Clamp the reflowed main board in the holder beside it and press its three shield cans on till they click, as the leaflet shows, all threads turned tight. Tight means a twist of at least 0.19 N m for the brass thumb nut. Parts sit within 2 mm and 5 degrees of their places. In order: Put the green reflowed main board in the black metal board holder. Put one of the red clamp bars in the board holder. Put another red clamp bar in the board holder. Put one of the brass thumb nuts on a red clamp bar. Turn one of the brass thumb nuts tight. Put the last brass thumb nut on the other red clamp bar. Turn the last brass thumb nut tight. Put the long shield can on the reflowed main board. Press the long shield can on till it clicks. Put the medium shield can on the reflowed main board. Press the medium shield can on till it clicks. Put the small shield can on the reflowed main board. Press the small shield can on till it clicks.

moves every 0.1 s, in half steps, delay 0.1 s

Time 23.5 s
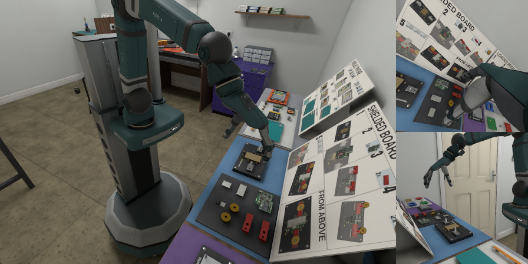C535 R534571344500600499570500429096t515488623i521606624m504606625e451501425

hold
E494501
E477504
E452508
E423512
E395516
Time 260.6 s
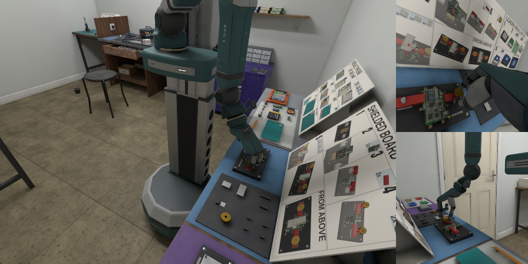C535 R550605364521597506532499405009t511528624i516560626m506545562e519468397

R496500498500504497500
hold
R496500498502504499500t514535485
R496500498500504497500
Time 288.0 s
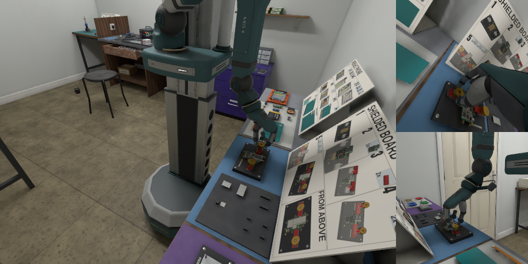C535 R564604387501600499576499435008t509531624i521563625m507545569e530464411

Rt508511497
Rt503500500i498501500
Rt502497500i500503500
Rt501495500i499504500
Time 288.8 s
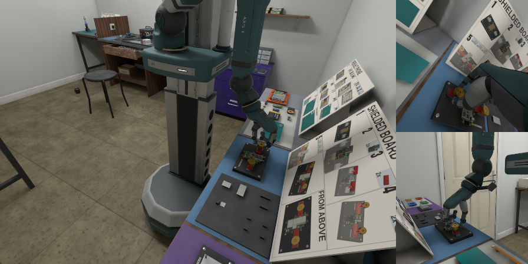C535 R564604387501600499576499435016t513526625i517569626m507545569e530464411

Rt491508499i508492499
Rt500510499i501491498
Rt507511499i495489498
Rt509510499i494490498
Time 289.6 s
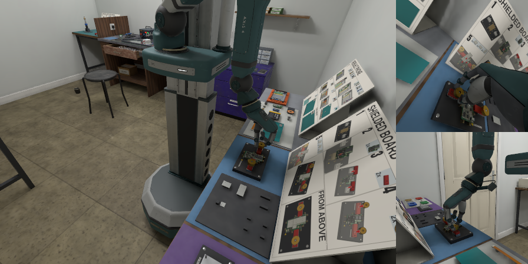C535 R564604387501600499576499435003t503535625i526560626m507545569e530464411

Rt512507498i494494497
Rt512508497i494493497
Rt511509497i494492497
hold
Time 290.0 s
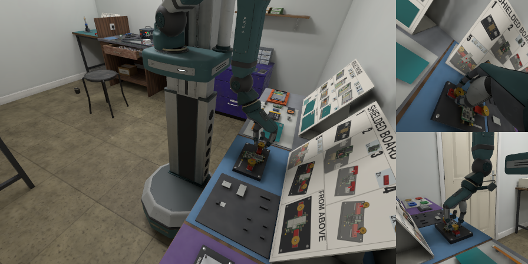C535 R564604387501600499576499435008t510531625i520564626m507545569e530464411

Rt508510497
Rt503498500i499502500
Rt502495500i499505500
Rt500495500
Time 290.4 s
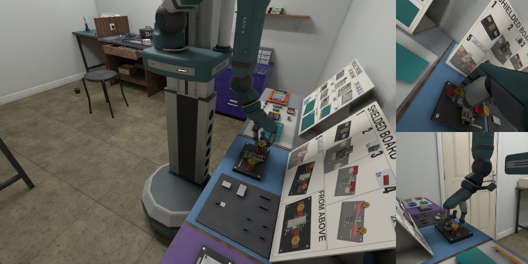C535 R564604387501600499576499435010t516530625i515565625m507545569e530464411

Rt494497500i505502500
Rt487502500i512498500
Rt484506500i515494500
Rt488508499i511492499
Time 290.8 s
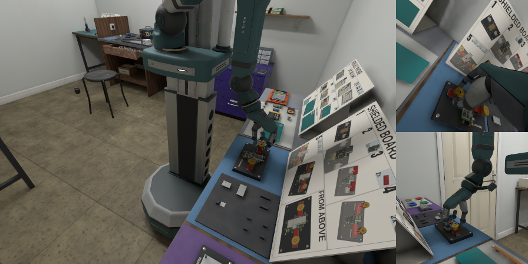C535 R564604387501600499576499435015t507527625i523568626m507545569e530464411

Rt496509499i503491499
Rt505511499i497490498
Rt509511499i494489498
Rt509506500i495493498
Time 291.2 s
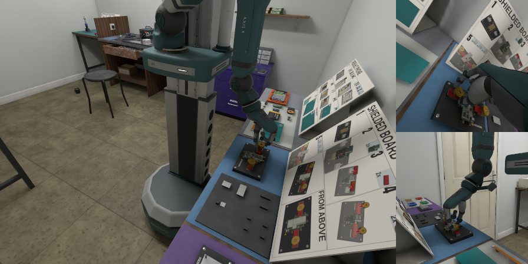C535 R564604387501600499576499435001t501536624i529558625m507545569e530464411

hold
Rt510505499i495494497
Rt510506498i494494497
Rt511506498i493494497
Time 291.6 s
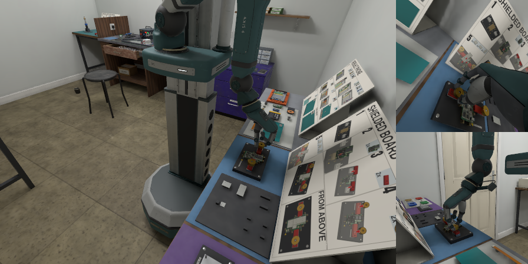C535 R564604387501600499576499435002t503535625i527559625m507545569e530464411

Rt511507497i493493497
Rt511508497i494492497
Rt510510497i496491497
Rt508510497
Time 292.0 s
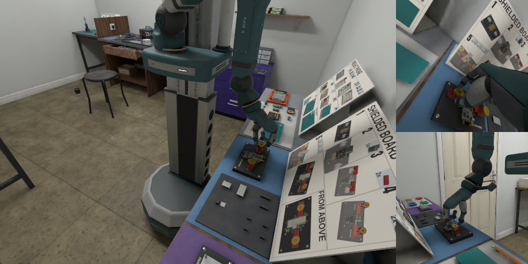C535 R564604387501600499576499435009t512531624i518564625m507545569e531464411

Rt503499500i498501500
Rt502496500i498504500
Rt502495500i499504500
Rt497496500i503503500
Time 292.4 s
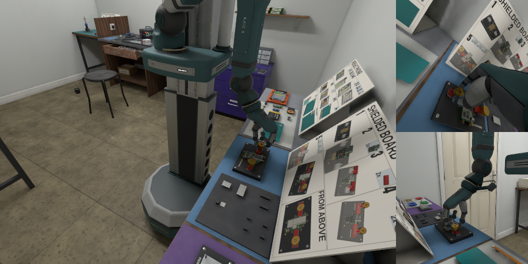C535 R564604387501600499576499435013t516528624i515567625m507545569e530464411

Rt490500500i510500500
Rt484505500i514495500
Rt485508500i513493500
Rt493509499i507492499
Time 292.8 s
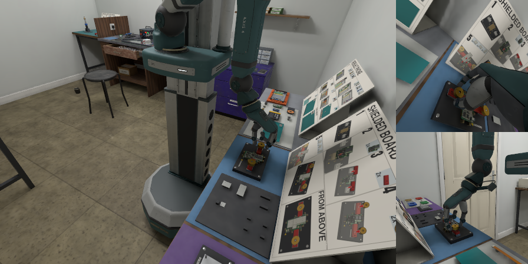C535 R564604387501600499576499435014t507527625i524568626m507545569e530464411

Rt502510499i499491498
Rt508511499i494489498
Rt510507500
hold
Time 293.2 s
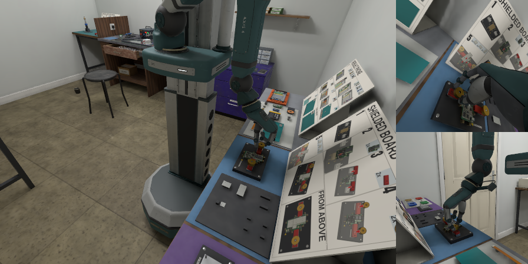C535 R564604387501600499576499435000t501537624i528559625m507545569e530464411

Rt510505499i496494497
Rt510506498i495494497
Rt511506498i494494497
Rt511507497i493494497
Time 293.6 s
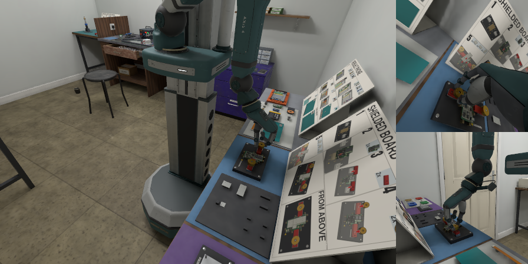C535 R564604387501600499576499435003t504534624i526560625m507545569e530464411

Rt511508497i493493497
Rt511509497i494492497
Rt509510497
Rt505499500i498500500
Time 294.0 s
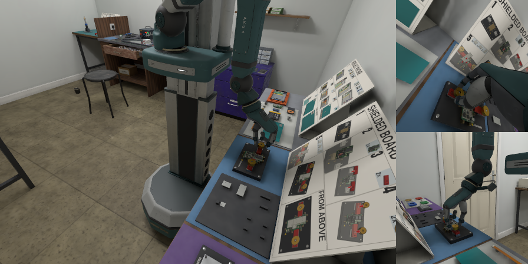C535 R564604387501600499576499435009t513531624i517565625m507545569e530464411

Rt503497500i499503500
Rt502495500i499504500
Rt499496500i500503500
Rt492498500i506501500
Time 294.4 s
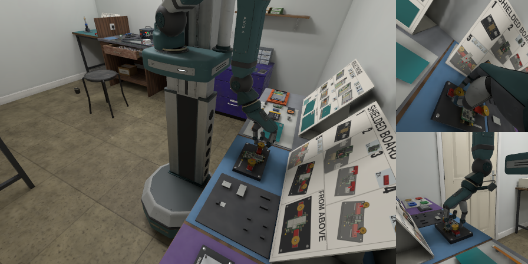C535 R564604387501600499576499435015t516527624i515568625m507545569e530464411

Rt486503500i512497500
Rt484507500i514493500
Rt490509500i510492500
Rt498510500i502492499
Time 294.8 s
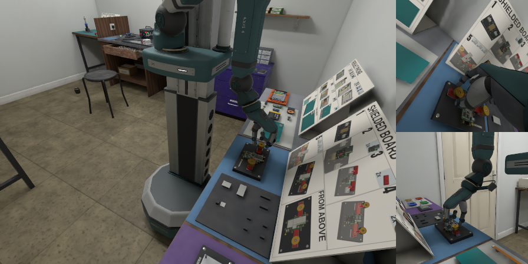C535 R564604387501600499576499435010t501530625i528565626m507545569e530464411

Rt506511499i496490498
Rt509511498i494489497
Rt509506499i495493498
Rt510505500
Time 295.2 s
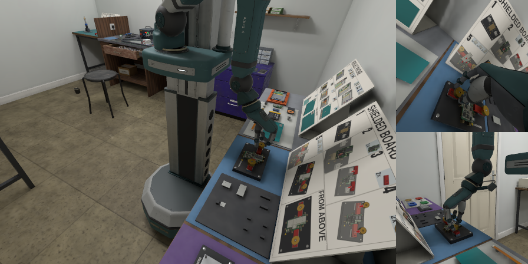C535 R564604387501600499576499435000t501537624i528559625m507545569e530464411

Rt510505499i495494497
Rt511506498i495494497
Rt512506498i494494497
Rt512507497i494493497
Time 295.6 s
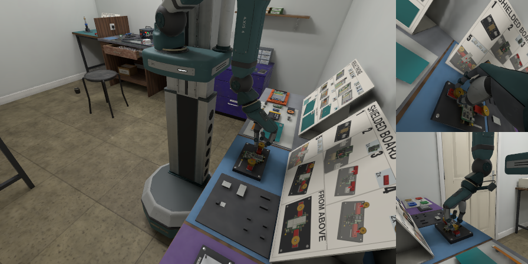C535 R564604387501600499576499435005t505533624i524562625m507545569e530464411

Rt511508497i494492497
Rt510510497i495491497
R498500501
Rt504498500i498501500
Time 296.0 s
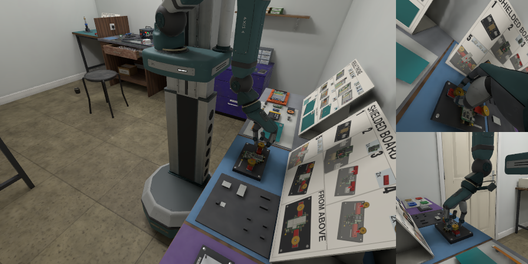C535 R564604387501600499576499435009t514531624i516565625m507545569e531464411

Rt502495500i499504500
Rt501495500i500504500
Rt495497500i504502500
Rt488501500i510499500
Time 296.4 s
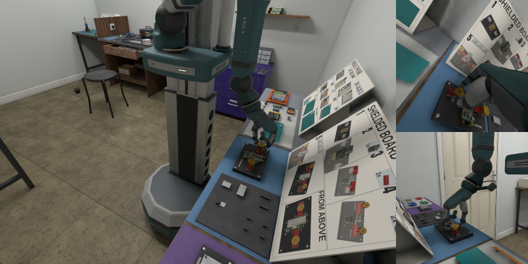C535 R564604387501600499576499435015t516527624i515568625m507545569e531464411

Rt484506500i514495500
Rt487508500i513493500
Rt495509499i506492499
Rt503510499i498490498
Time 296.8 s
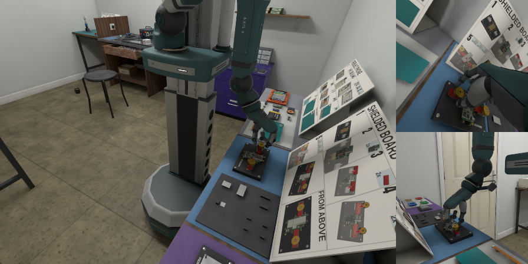C535 R564604387501600499576499435010t501530625i529565626m507545569e531464411

Rt509511499i494489497
Rt509506500
Rt509505499i495494498
Rt509505499i495494498
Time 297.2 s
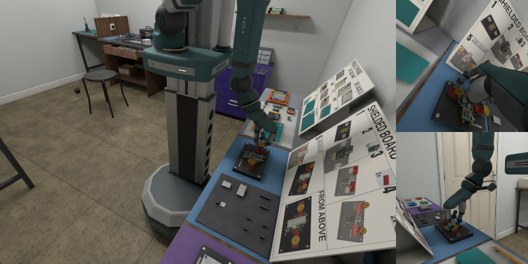C535 R564604387501600499576499435001t502536624i528558625m507545569e531464411

Rt510506499i494494498
Rt511506498i494494497
Rt511507497i493493497
Rt511508497i494492497
